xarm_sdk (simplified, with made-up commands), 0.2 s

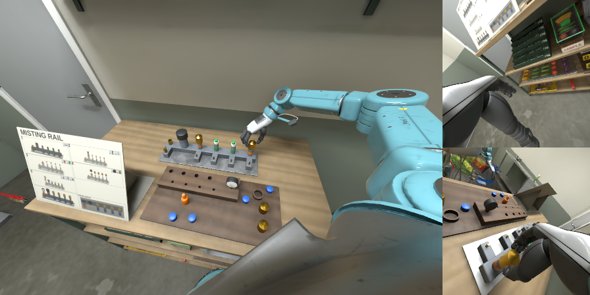R 466 -406 973, 2 0 -100, 29 96 1, 39, tips 15 20 124, 23 74 125, 6 74 125. L 150 399 754, 0 0 -100, -100 0 0, 96, tips 15 12 123, 21 -106 124, 4 -106 125. Base. Head -30 46. Camera 116 -41 1436, 61 -35 -71, -50 -87 0
right.set_servo_cartesian([466.0, -406.1, 973.2, 179.6, 0.9, 163.1])
right.set_gripper_position(344)
right.move_thumb(14.7, 19.9, 124.3)
right.move_index(23.4, 73.6, 125.2)
right.move_middle(6.5, 74.0, 125.1)
left.set_servo_cartesian([149.6, 399.4, 753.8, -180.0, 0.0, -90.0])
left.set_gripper_position(850)
left.move_thumb(15.2, 12.0, 123.1)
left.move_index(21.2, -105.7, 124.2)
left.move_middle(4.1, -106.2, 125.3)
base.move(0.0, 0.0, 0.0)
head.move(-29.8, 45.5)

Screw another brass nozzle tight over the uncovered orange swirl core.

right.set_servo_cartesian([466.3, -405.1, 973.4, 180.1, 0.6, 191.4])
right.set_gripper_position(345)
right.move_thumb(14.3, 19.5, 124.3)
right.move_index(23.4, 73.7, 125.3)
right.move_middle(6.5, 73.6, 125.1)
left.set_servo_cartesian([149.7, 399.6, 753.6, -180.0, 0.0, -90.0])
base.move(0.1, 0.1, 0.0)
